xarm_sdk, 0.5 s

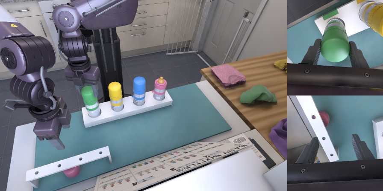R 569 -264 184, 0 0 -100, -97 26 0, 64. L 397 -164 176, 0 0 -100, 50 87 0, 51. Base. Camera 905 -138 670, -63 26 -73, 35 94 3
right.set_servo_cartesian([568.6, -264.3, 184.4, -179.9, 0.2, -104.8])
right.set_gripper_position(493)
left.set_servo_cartesian([396.8, -164.5, 175.7, -179.9, -0.1, 150.0])
left.set_gripper_position(396)
base.move(0.0, 0.0, 0.0)

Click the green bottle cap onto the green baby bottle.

right.set_servo_cartesian([568.9, -264.5, 184.0, -179.9, 0.3, -104.8])
left.set_servo_cartesian([399.8, -162.0, 171.8, -179.9, -0.2, 150.0])
left.set_gripper_position(288)
